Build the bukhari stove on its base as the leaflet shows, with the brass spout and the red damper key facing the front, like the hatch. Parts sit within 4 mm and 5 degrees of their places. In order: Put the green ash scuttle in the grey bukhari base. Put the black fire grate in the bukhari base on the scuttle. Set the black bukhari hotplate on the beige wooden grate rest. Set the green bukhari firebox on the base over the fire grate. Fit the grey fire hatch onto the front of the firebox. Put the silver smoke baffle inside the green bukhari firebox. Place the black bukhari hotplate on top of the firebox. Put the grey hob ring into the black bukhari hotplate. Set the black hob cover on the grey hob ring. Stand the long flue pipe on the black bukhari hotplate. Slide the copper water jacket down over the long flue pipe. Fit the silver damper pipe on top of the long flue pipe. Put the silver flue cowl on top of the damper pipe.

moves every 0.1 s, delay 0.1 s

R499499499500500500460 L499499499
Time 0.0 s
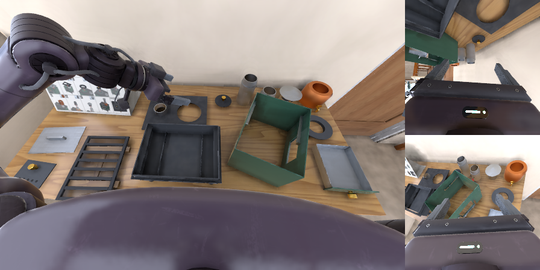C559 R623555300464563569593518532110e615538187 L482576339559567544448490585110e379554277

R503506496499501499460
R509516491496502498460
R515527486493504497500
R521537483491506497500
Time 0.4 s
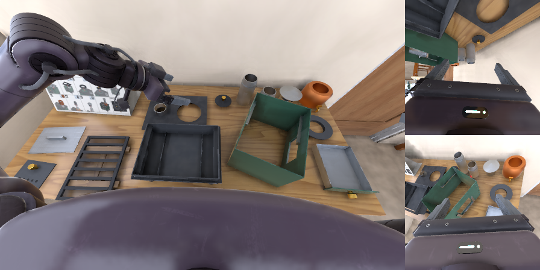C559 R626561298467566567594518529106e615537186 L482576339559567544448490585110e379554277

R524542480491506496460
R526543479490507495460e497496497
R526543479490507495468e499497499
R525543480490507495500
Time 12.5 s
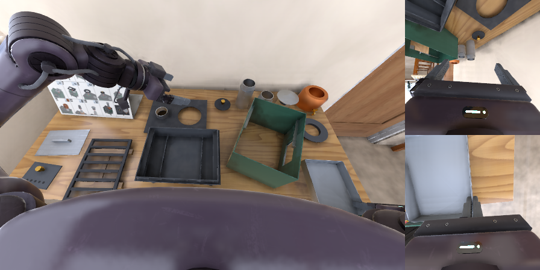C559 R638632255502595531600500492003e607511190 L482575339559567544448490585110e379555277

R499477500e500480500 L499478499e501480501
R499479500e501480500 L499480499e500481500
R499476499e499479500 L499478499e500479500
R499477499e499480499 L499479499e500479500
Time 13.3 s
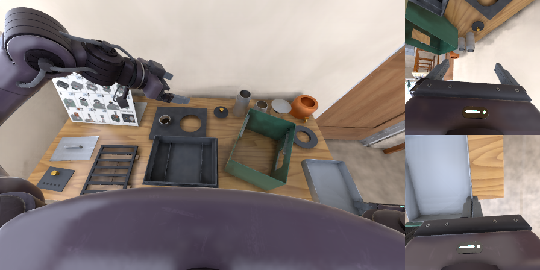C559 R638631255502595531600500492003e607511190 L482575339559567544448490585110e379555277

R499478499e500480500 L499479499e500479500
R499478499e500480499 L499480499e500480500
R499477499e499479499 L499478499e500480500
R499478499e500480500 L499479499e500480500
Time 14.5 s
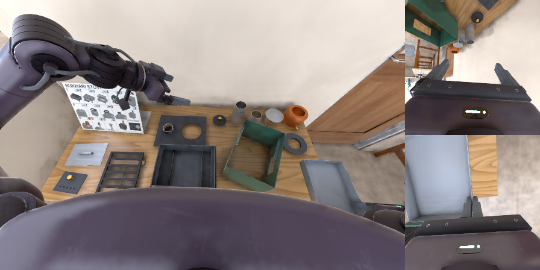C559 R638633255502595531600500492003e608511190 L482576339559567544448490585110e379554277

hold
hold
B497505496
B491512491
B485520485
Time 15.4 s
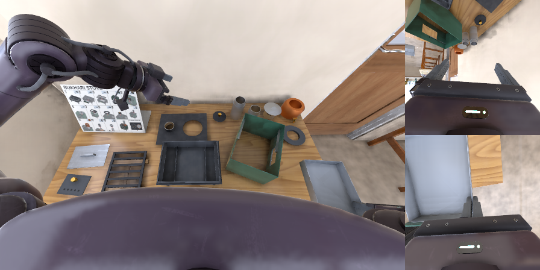C559 R637633255502595531600500492003e606510190 L481576339559567544448490585110e378554276

B467550463
B465553461
B464555459
B463556458
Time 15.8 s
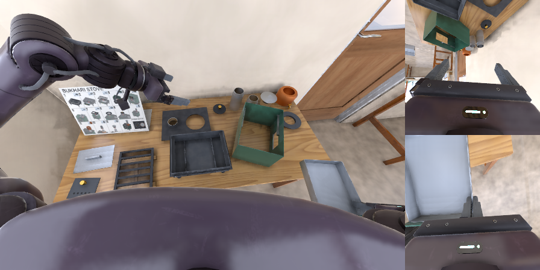C559 R638633255502595531600500492003e607511190 L482576339559567544448490585110e378554276

B464555459
B465552461
B467549464
L501500500 B469545466
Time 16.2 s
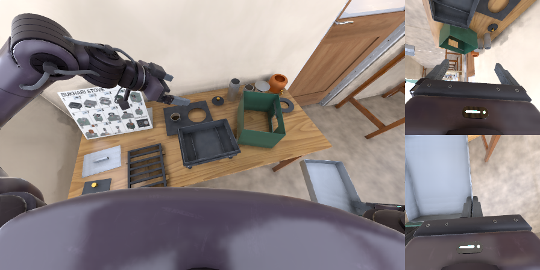C559 R638633255503595531600500492003e608511191 L482576340559567544448490585110e380554278

B473540470
B477533475
B482527480
B487519486
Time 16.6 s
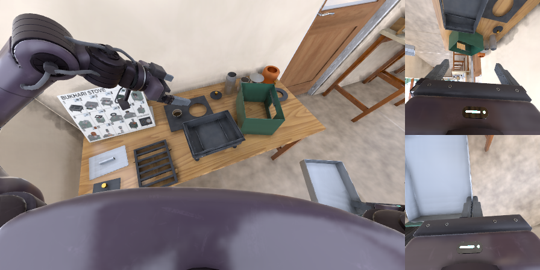C559 R638632255503595531600500492003e608511191 L482576340560567544448490585110e380554278

B492511492
hold
hold
hold
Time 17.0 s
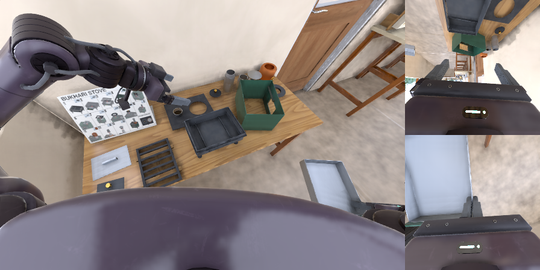C559 R638632255503595531600500492003e609511191 L482576340560567544448490585110e380554277

hold
hold
hold
hold
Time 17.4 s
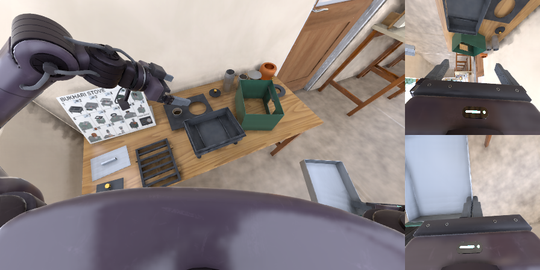C559 R638633255502595531600500492003e607511190 L482576339559567544448490585110e379554277

hold
hold
R490503504501498501500
R478508509501497501500
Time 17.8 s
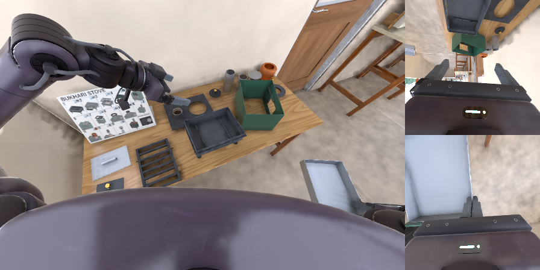C559 R638633255502595531600500492003e607511190 L482576339559567544448490585110e379554277

R468513514501495500500
R462517518501493500500
R458518520501493501500
R458518520501493501500e518520515
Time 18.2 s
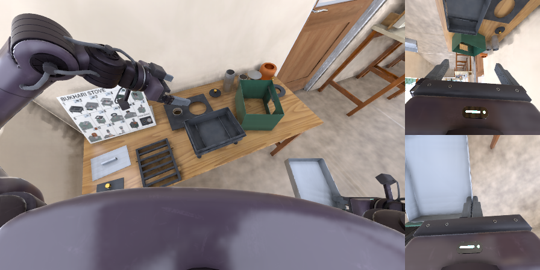C559 R626639261501595531600499500003e612514194 L482576339559567544448490585110e379554277

R458518520501493501500e520523520
R458518519501493501500e521524524
R457518519501493501500e520526527
R458518520501493501500e518530531
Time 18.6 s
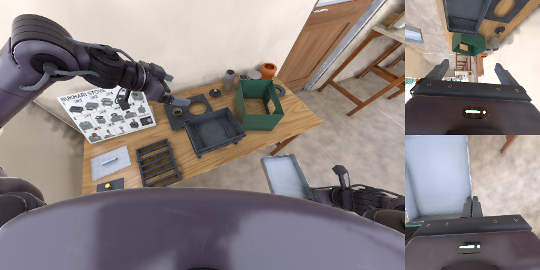C559 R607649271498595531599499510003e622524203 L482577339559567544448490585110e379554277

R457518520500493502500e516534535
R458518520501493502500
R458518519501493501500
R458518518501493501500
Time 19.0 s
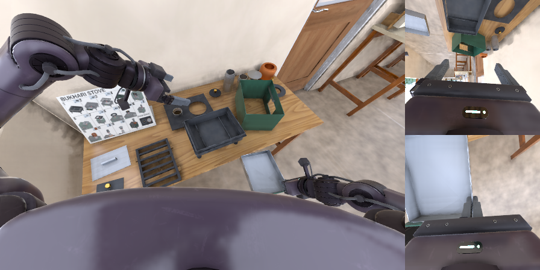C559 R589657280494595531598499521003e630538218 L482576339559567544448490585110e379554277

R458518520501493501500
R458517520501493501500
R460516520500493501500
R465513520500494502500
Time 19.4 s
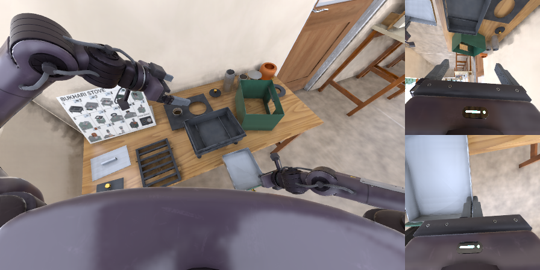C559 R571667289492595531595498531003e631554237 L482576339559567544448490585110e379554276

R475507519
R486502516501499501500
R494499509
hold
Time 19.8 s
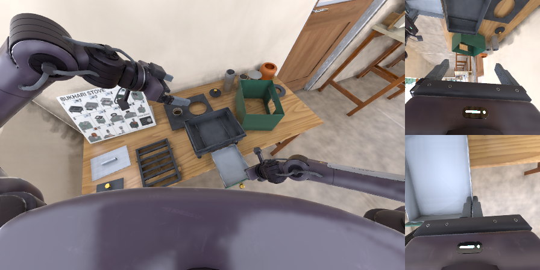C559 R560671298490595530593499536003e627564250 L482576339559567544448490585110e379554276

hold
hold
hold
hold
R499498500
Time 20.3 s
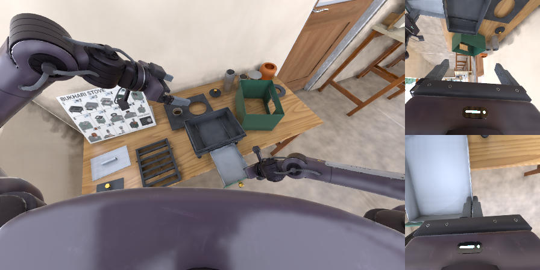C559 R559671299490595530593499536003e627564250 L482576339559567544448490585110e379554276

R498497502499500502500
R498496504
R498497505
R497498505
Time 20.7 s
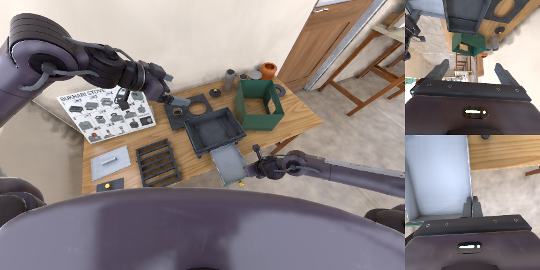C559 R559671300489595529593500536003e627564251 L482576339559567544448490585110e379554276

R497498504
R497498504e496500508
R497498504
R498498504
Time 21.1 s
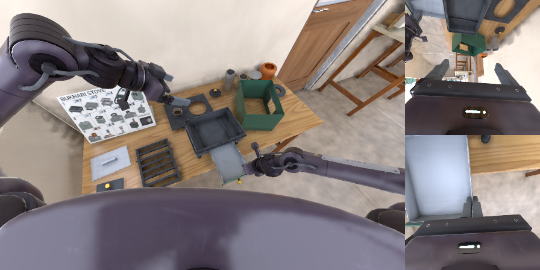C559 R558670303489595529593500536003e626564254 L482576339559567544448490585110e379554276

R498499504
R497498504
R498498502
hold
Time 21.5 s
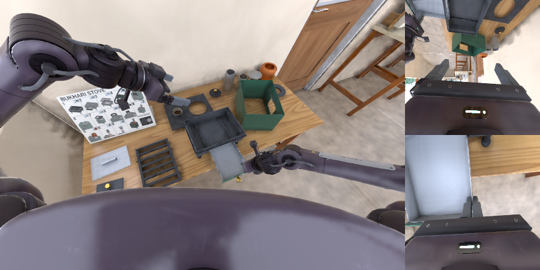C559 R557670305489595529593500536003e625565255 L482576339559567544448490585110e379554276

hold
hold
R495498508
R492499518
R490498524
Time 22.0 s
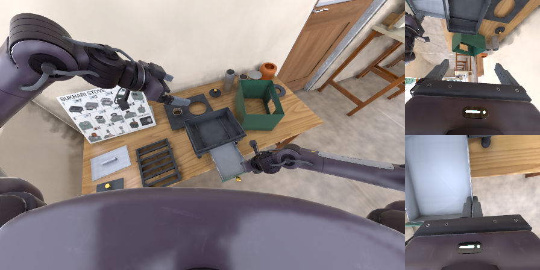C559 R556670306489595529593500536003e625565257 L482576339559567544448490585110e379554276

R489498525501500501500
R489498524
R489498524
R490498524
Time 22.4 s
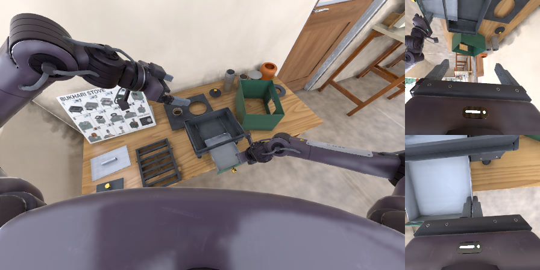C559 R552671317489595529593500536003e620569265 L482576339559567544448490585110e379554276

R490498523501500500500
R491499519
R492498517
R495498512
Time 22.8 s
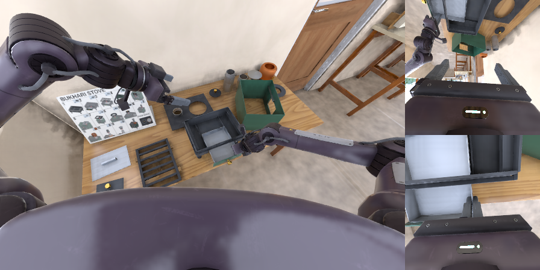C559 R548671328489595530593499537003e615571272 L482576339559567544448490585110e379554276

R497499508
R498499503
hold
hold
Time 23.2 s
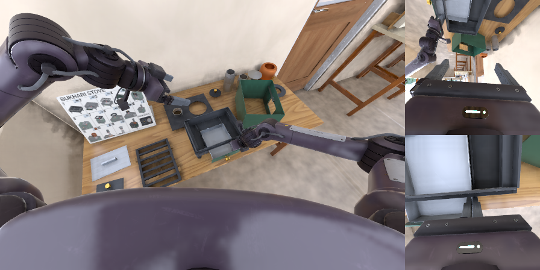C559 R546671332489595530593499536003e613572275 L482576339559567544448490585110e379554276

hold
hold
hold
R500499498
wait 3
R500499500500500500521
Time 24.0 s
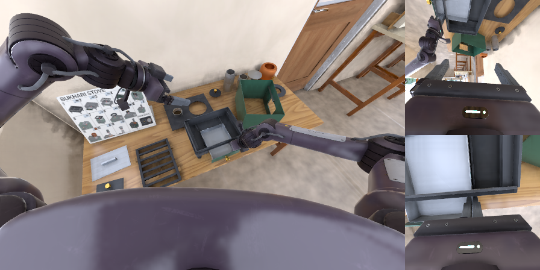C559 R546671332489595530593499536003e613572274 L482576339559567544448490585110e379554276

hold
hold
hold
R501499499
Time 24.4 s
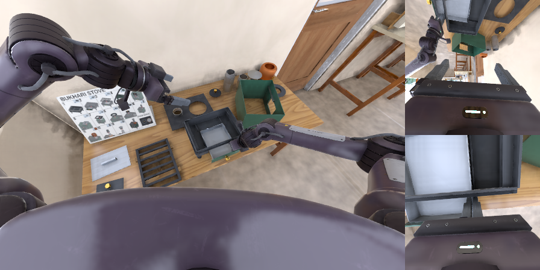C559 R546671332489595530593499536004e613572275 L482576339559567544448490585110e379554276

hold
hold
hold
R500493499
R500481499
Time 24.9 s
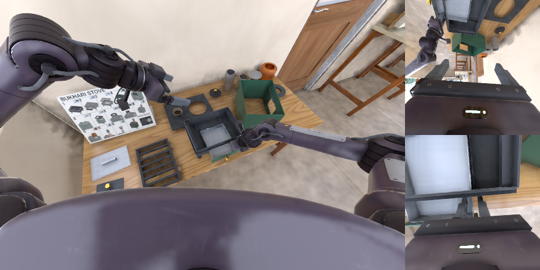C559 R547671332489595530593499536024e613572275 L482576339559567544448490585110e379554276

R499474495
R496475487
R492482477500500500476
R489491469
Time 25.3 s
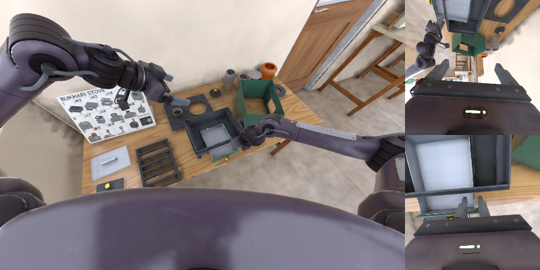C559 R546662329489595530593499536024e615569273 L482576339560567544448490585110e379554276

R488498464
R487500462e502503496
R488504465e501504497
R490511471500500501500e499507496
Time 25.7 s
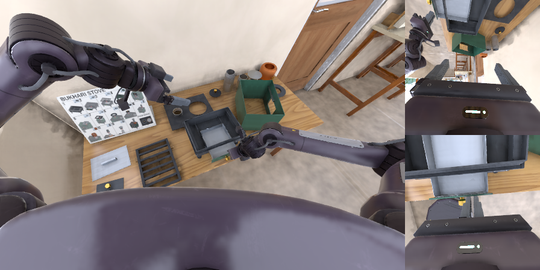C559 R540659315489595530593499536000e617569271 L482576339559567544448490585110e379554276

R493519481
R496524494
R496520506
R494510514
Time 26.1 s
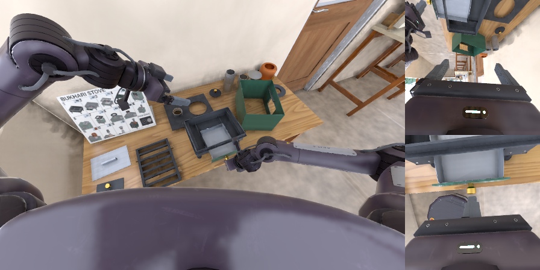C559 R537667307488595530593500536000e616573270 L482576339559567544448490585110e379554276

R492501519500499500500
R492499520
R492499519
R493499517
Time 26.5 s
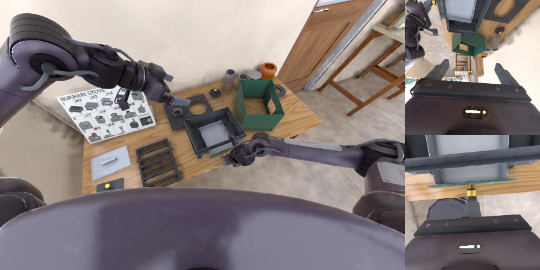C559 R534670314488595529593500537000e611576274 L482576339559567544448490585110e380554276

R494499514
R496499511
R498499506
hold
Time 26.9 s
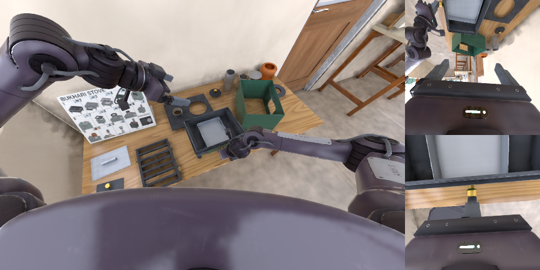C559 R531670321488595529593500537000e608577278 L482576339559567544448490585110e380554276

hold
R499499502
hold
R501494498 L497502500498497499500
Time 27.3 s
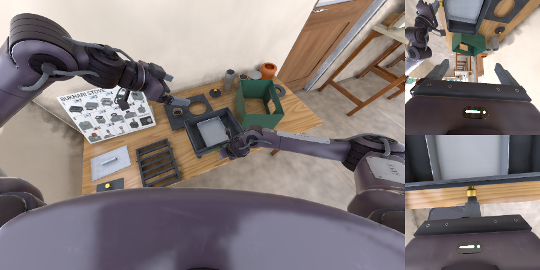C559 R531670321488595529593500537000e607577278 L482576339559567544448490585110e379554276

R504486490 L493506501495492497500
R506474485 L488510501491487495500
R505459487 L484513501487482493500
R495458490500498500540 L482515503486479491500
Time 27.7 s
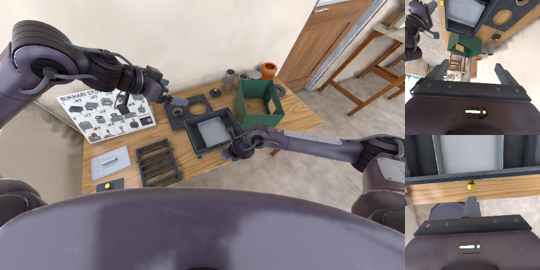C559 R533661317488595530593500537000e611574276 L478580340557569545436502577110e378554274

R479470489499493499540e488492519 L482516504485479491500
R463484488498487499540 L481516504485479491500
R453494487499483499540 L481516504485478491500
R449498485499482499540 L482517503485478492500
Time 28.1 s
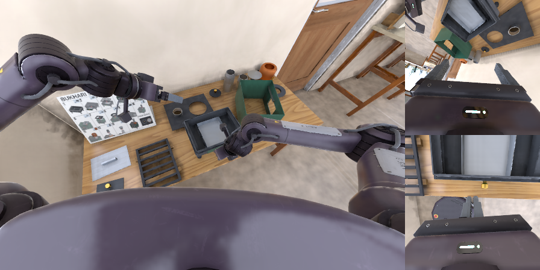C559 R521650313484595527587500550012e607571282 L470587342551572547417528548110e376554269

R448499484499482499540 L482516502485479492500
R448499484499481500535 L482516502485479491500
R448499484499481500500 L482516502486478491500
R448499485500482500500 L482516503487478492500
